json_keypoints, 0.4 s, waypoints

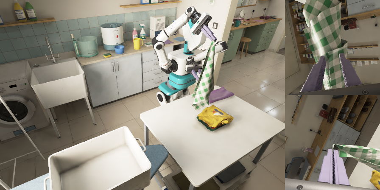R 480 -288 647, 88 -15 -45, -47 -24 -85, 2. L 425 -255 348, 86 -50 -9, 51 86 0, 35. Base. Camera 1058 -1193 952, -68 45 -57, 57 82 -3
{"right": {"points": [374.2, -269.8, 701.2, 485.0, -285.3, 656.7, 474.7, -290.5, 638.2]}, "left": {"points": [321.4, -194.9, 359.1, 438.6, -231.4, 348.3, 410.5, -279.2, 348.3]}, "base": [0.0, 0.0, 0.000]}

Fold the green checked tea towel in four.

{"right": {"points": [374.0, -270.1, 701.1, 484.7, -285.7, 656.3, 475.0, -290.6, 638.7]}, "left": {"points": [339.2, -206.2, 356.7, 455.4, -244.3, 346.0, 428.8, -289.4, 345.9]}, "base": [0.0, -0.1, 0.000]}
